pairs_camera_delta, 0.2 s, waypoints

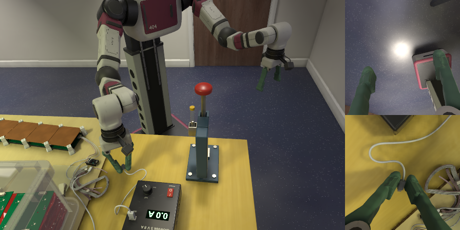R -155 162 731, 11 86 50, -92 27 -27, 10. L 400 -133 965, 9 77 63, -81 42 -41, 100. Camera 609, -9 -78 -63

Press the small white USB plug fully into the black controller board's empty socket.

R: position x=-37 y=-30 z=+35 rotation rx=-6.4 ry=-21.3 rz=-13.5 grip=-10 | L: position x=+0 y=+1 z=+0 rotation rx=+0.0 ry=+0.0 rz=-0.1
